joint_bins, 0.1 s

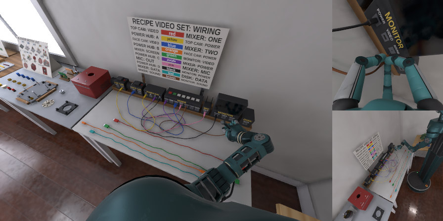R joints 76 34 73 49 -100 13, 381 -522 80, 70 -50 -51, -29 -85 44, 1, tips 0 -13 152, 1 0 146, -11 7 151. Torso joints 663. Base. Head -18 50. Camera 104 -24 704, 61 -20 -76, -30 -95 0

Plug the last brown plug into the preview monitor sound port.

128 128 127 129 127 127 0 128 128 128 128 128 128 128 128 128 128 128 128 128 128 128
